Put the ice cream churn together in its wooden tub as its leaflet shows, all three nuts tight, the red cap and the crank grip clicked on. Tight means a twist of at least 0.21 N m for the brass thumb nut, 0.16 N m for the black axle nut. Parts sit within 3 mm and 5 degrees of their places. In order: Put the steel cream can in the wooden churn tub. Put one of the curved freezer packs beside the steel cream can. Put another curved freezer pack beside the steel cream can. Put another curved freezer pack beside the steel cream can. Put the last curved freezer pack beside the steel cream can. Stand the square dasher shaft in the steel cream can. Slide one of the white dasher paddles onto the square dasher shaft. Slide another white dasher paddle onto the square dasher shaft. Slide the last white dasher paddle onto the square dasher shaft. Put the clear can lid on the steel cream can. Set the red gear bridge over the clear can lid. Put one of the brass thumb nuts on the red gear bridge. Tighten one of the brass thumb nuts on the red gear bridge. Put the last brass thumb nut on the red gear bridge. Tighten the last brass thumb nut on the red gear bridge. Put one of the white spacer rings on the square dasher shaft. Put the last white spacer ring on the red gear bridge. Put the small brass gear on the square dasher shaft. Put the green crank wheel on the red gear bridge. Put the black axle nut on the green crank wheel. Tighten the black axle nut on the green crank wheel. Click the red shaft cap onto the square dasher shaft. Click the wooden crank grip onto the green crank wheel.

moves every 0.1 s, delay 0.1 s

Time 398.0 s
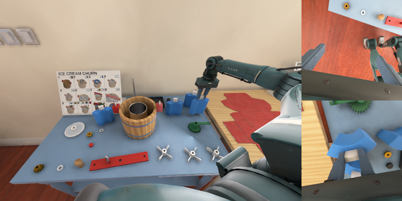C539 R576600384500600499401500486028e602540313 L385561274500600500599500511111e379500199 E474539

R470444497501491500500
R459450495500489500500
R451455494500488500500
R445461494500488500500e476482517
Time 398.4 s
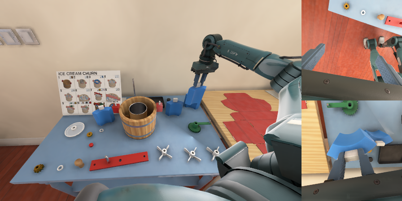C539 R562578382500600500404500473028e599535316 L385561274500600500599500511111e379500199 E474539

R441466494500489500500
R439470493500490500500
R438472493500490500500
R437474493500490500500
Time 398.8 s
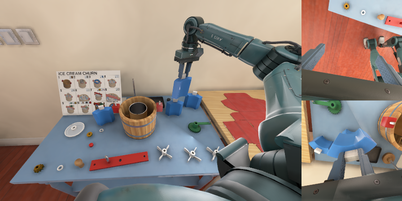C539 R537564379500600500409500458028e588528324 L385561274500600500599500511111e380500199 E474539

R436477493500490500500
R436482493501489500500
R435486492501489500500
R435494492500490500500
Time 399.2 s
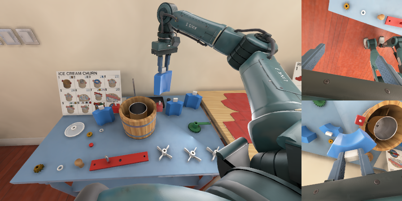C539 R509555376500600500417500444028e569522330 L385561274500600500599500511111e380500199 E474539

R435502493500490501500
R437511493500490501500
R441516493500490500500
R450519495501492500500
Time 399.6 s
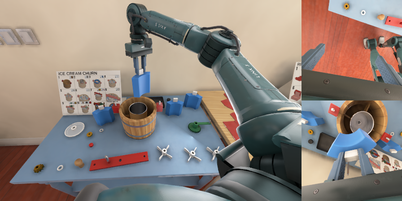C539 R482558373500600499426499432028e546520333 L385561274500600500599500511111e380500199 E474539

R462519496501494500500
R478515498
R489509499500499500500
R497504500500499500500
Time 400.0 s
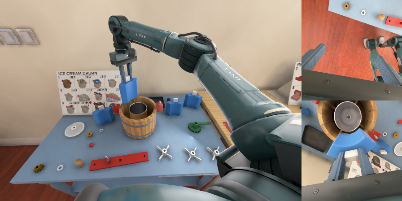C539 R468565371500600500432500427028e532524332 L385561274500600500599500511111e380500199 E474539

hold
hold
R500498500
hold
hold
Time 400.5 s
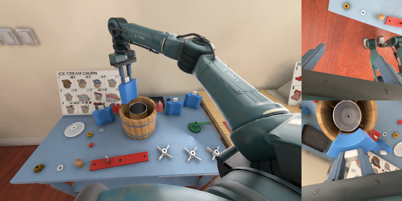C539 R467566371500600500432500426028e531524332 L385561274500600500599500511111e380500199 E474539

R501505500
R502511500500500501500e507502502
R502513500
R501512500
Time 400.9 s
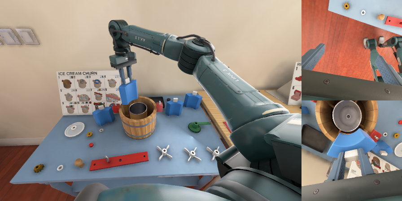C539 R468569371500600500432500426028e532525333 L385561274500600500599500511111e380500199 E474539

R500515500
R500520500
R500526500
R500528500
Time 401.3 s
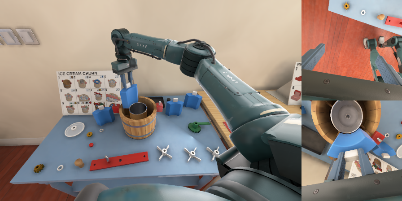C539 R468576371499600500432499426028e533528333 L385561274500600500599500511111e380500199 E474539

R500524500
R500517500
R500515500
R500518500
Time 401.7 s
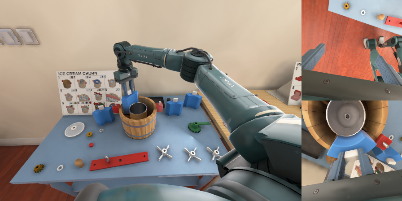C539 R468586371499600500432499426028e534533334 L385561274500600500599500511111e380500199 E474539

R500525500
R500530500
R500531500
R500528500
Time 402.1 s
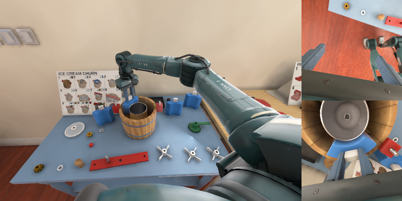C539 R468597371499600500432499426028e534538335 L385561274500600500599500511111e380500199 E474539

R500520500
R500511500
R500503500
hold
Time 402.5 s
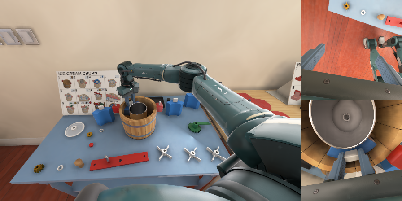C539 R468606371499600500432499426028e534543334 L385561274500600500599500511111e380500199 E474539

hold
R500499500
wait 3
R500500500500500500514
R500500500500500500512
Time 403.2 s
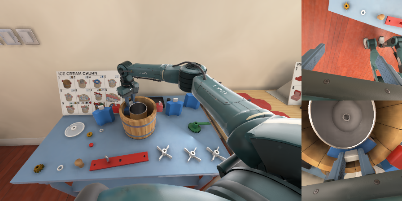C539 R468606371499600500432499426028e534543335 L385561274500600500599500511111e380500199 E474539

hold
hold
hold
R501496500500501500500
R503489501
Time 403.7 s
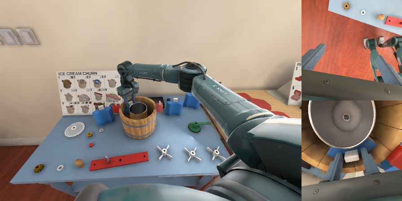C539 R468606371499600500432499426040e533543335 L385561274500600500599500511111e380500199 E474539

R510479502500504500500
R520471504500507500500
R535473507500511500500
R548480510499516500500
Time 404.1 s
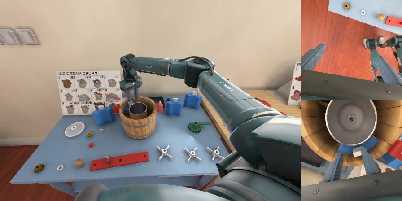C539 R474597373499600500427500432040e538539335 L385561274500600500599500511111e380500199 E474539

R558490512499519500500
R563495513500521500505
R564501514500522499500
R564505514499522499500
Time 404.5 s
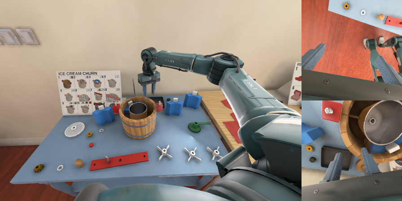C539 R499593378499600501410499456045e559536335 L385561274500600500599500511111e379500199 E474539

R564510513499521500500
R562514513500521500500
R555515512500519499500
R546514510499516499500
